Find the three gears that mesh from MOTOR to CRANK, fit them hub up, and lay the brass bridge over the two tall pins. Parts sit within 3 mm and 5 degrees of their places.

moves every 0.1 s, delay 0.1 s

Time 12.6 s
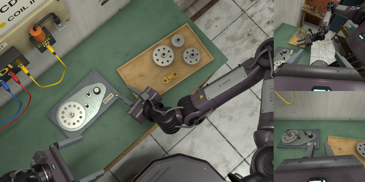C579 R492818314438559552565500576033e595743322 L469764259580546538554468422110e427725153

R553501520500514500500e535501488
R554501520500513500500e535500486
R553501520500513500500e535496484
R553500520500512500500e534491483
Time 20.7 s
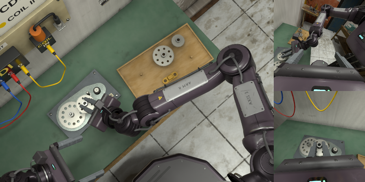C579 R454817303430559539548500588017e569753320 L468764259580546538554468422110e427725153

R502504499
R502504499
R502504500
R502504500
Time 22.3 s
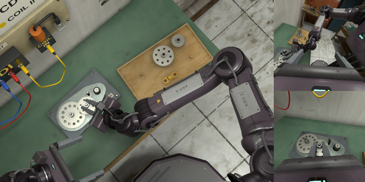C579 R454827303429559539548500588017e566754318 L468764259580546538554468422110e427725153

R502504499
R502502500
hold
hold
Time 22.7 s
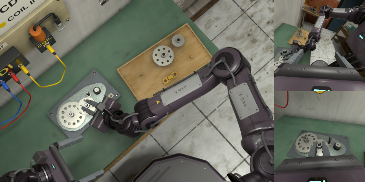C579 R454829303429559539548500588017e565755318 L468764259580546538554468422110e427725153

R501500500500500500516
hold
hold
hold
hold
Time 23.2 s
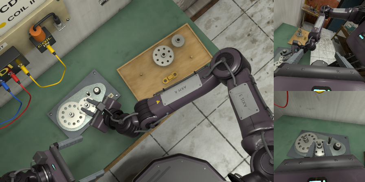C579 R454829303430559539548500588032e565755318 L468764259580546538554468422110e427725153

hold
R502493499
R504484498
R511477502500501501500
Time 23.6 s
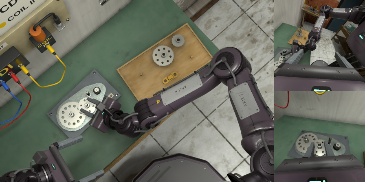C579 R454827303430559539548500588033e565754318 L468764259580546538554468422110e427725153

R522475507500502501500
R534480515500504500500
R541489523500506500500
R545497526500508500500
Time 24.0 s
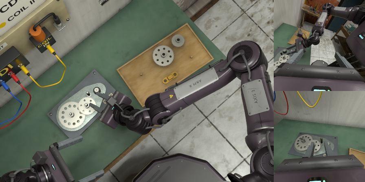C579 R465818308431559542552500585033e576750321 L468764259580546538554468422110e427725153

R546500526501509500500
R547500527501510500500
R547500527500511500500
R546501527500511500500
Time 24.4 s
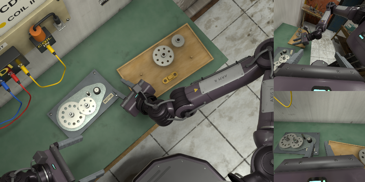C579 R488818321439559553566500576033e597744321 L469764259580546538554468422110e427725153

R546501526501512500500
R547500526501512500500
R547500527500512500500
R547500526500511500500
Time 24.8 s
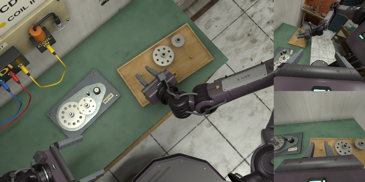C579 R506818332448559562577500564033e608741318 L469764259580546538554468422110e427725154

R547500526500511500500
R546500526500510500500
R546500526501509500500
R543502526501508500500
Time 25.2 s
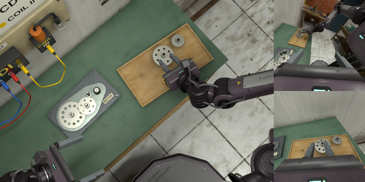C579 R526818344458559569586500552033e622736312 L469764259580546537554468422110e427725154

R537505527500507500500
R525509524500505500500
R511511517
R502509509
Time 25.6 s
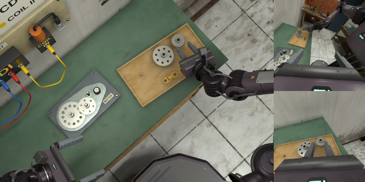C579 R540822356465559573590500544033e629733307 L469764259580546537554468422110e427725154

R499504503
hold
hold
hold
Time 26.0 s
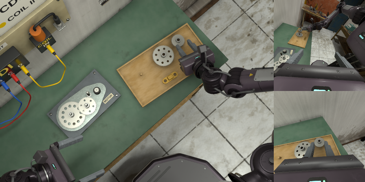C579 R540823357465559573590500544033e628733308 L469764259580546537554468422110e427725154

hold
hold
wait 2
R498503503
R495507508
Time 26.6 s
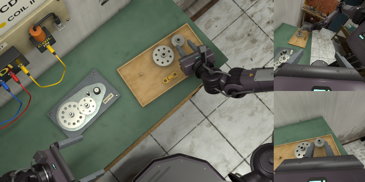C579 R540824358465559573590500544033e627734308 L469764259580546537554468422110e427725154

R493511512
R493512513e485504511
R494510511
R496505508
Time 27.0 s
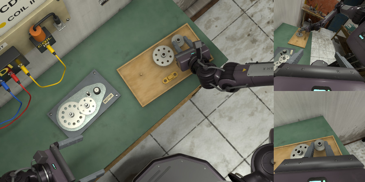C579 R537829363465559573590500544033e623735311 L469764259580546537554468422110e427725154

R499503503
R500500500
hold
R500499499500500501467
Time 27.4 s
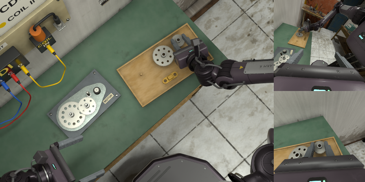C579 R536830365465559573590500544033e620736313 L469764259580546538555468422110e427725154

R500499499
hold
hold
hold
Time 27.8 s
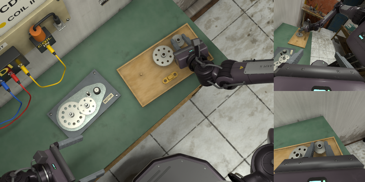C579 R536830365464558573590500544030e620736313 L469764259580546537554468422110e427725154

hold
hold
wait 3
R500490499
R500479498
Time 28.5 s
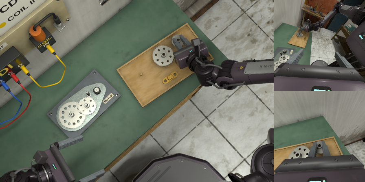C579 R536829365464559573590500544017e621736312 L469764259580546537554468422110e427725154

R496466496
R489461492500499500500
R476470484500495500500
R463482476501490500500
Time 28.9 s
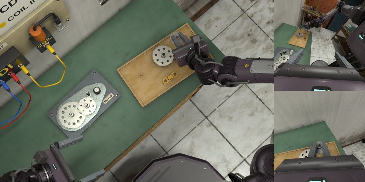C579 R532816362463559572589501545017e626733309 L469764259580546537554468422110e427725154

R456491473501488500500
R454496472500486500500
R454498471500484500500
R455497470500484501500e474503514
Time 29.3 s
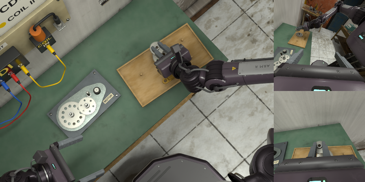C579 R513813351450559564579500562017e620734313 L469764259580546537554468422110e427725154

R455497470500483501500
R455497470500483500500
R455498470500483500500
R455497471500483500500
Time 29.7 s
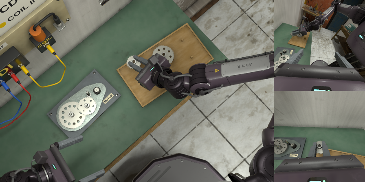C579 R490812336434558547558500582017e606737320 L469764259580546537554468422110e427725154

R456497470500484500500
R457497471500485500500e464501509
R457497471500487500500
R457497472500489500500
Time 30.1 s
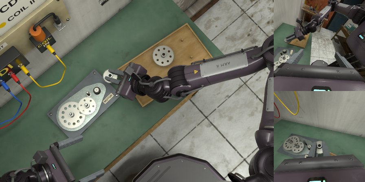C579 R470811323425559531538500593017e590738323 L469764259580546537554468422110e427725153

R461498474500492500500
R467500478500495500500
R480504485
R491507492
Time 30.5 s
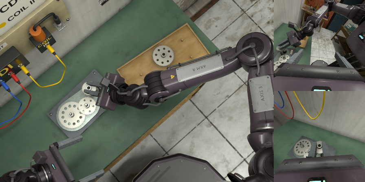C579 R456812315423559524530500595017e579740324 L468764259580546537554468422110e427725153

R498505497
hold
hold
hold
hold
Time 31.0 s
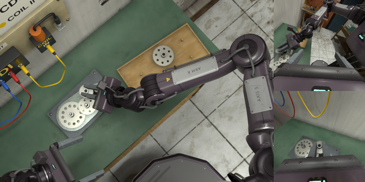C579 R455814313423559524530500595017e575742323 L468764259580546538554468422110e427725153

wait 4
R501499501
R502501501
R502502501
R501503500
R501504499
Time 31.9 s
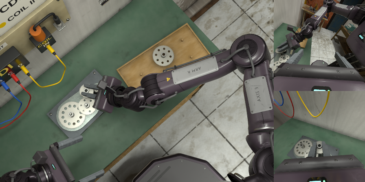C579 R455815314423559524530500595017e575742323 L469764259580546538554468422110e427725153

R501505498
R501505499
R502505500
R502504500
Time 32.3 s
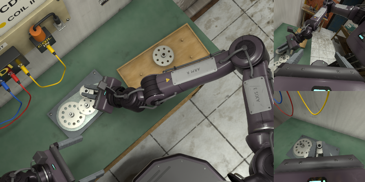C579 R455817314423559524530500595017e575744323 L468764259580546538554468422110e427725153

R501504500
R501504500
R501504500
R501504500
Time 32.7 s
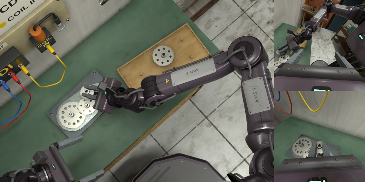C579 R455819314423559524530500595017e574744323 L468764259580546538554468422110e427725153

R501504500
R502504500
R502504500
R501504500
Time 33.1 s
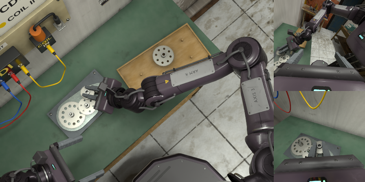C579 R455821314423559524530500595017e574745322 L468764259580546538554468422110e427725153

R501504500
R501504500
R501504500
R501504500
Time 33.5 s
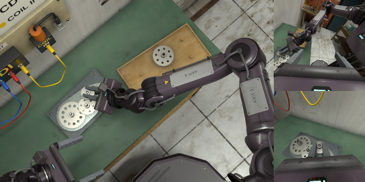C579 R455824314423559524530500595017e573746322 L469764259580546538554468422110e427725153

R502504500
R502504500
R501505500
hold
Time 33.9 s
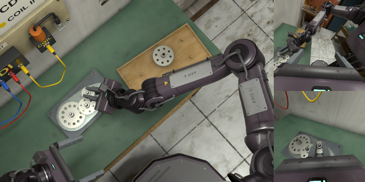C579 R455826314423559524530500595017e573748322 L468764259580546538554468422110e427725153

R501500500
hold
hold
R501500500500500500516
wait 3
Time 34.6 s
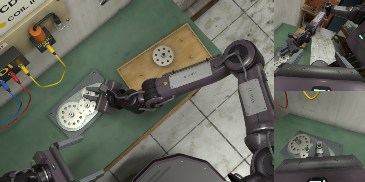C579 R455827314423559524530500595017e572748322 L469764259580546538554468422110e427725153

hold
R501499499
R502493499
R504484499e503491503
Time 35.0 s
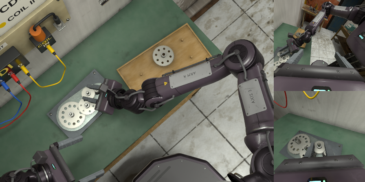C579 R455827314423559524530500595033e572748322 L469764259580546537554468422110e427725153

R514479499500501500500e512488504
R529480500500503500500e526488504
R542486502500506501500e535491502
R550495504500510501500
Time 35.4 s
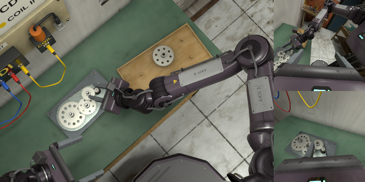C579 R463819314424559527533500594033e579743323 L468764259580546538554468422110e427725153

R553501505500513500500
R553503505500514500500
R552503505500515500500
R553502506501516500500
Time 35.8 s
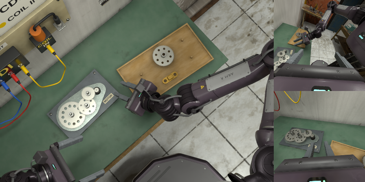C579 R487819316430559541551500586033e597742322 L469764259580546538554468422110e427725153

R553503505501516500500
R554503505500516500500
R554503505500516500500
R553503505501515500500e524506487
